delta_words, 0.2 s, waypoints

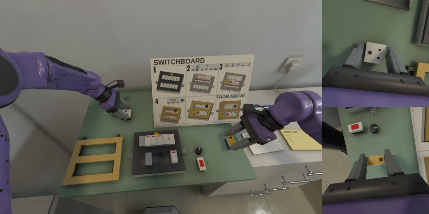R 253 457 238, -50 87 -2, -5 -1 100, 44. L -163 514 415, 50 86 4, 8 0 -100, 54. Base. Camera 553, 0 76 66, 100 0 0

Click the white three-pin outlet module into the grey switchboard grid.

R right 0 close 10 L up 3 tipaway 0 B500500500
